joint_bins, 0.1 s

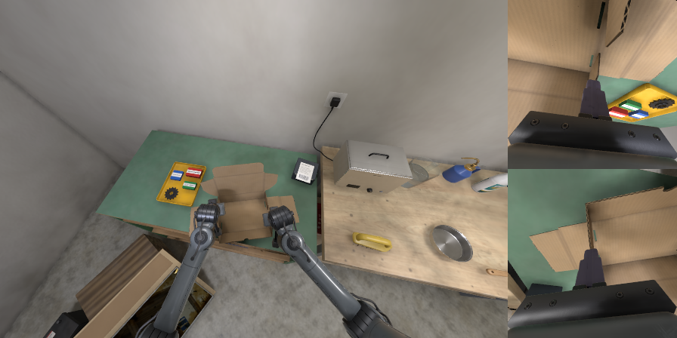R joints -2 11 -31 109 19 -90 15, 416 -121 105, 25 0 -97, 3 100 0, 0. L joints 4 6 -26 95 13 -72 13, 515 124 86, 44 -1 -90, 2 100 0, 0. Torso joints 697. Base. Camera 227 -10 875, 51 -8 -86, -15 -99 0

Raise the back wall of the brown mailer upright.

134 120 135 117 125 127 123 1 128 128 128 128 128 128 128 0 128 128 128 128
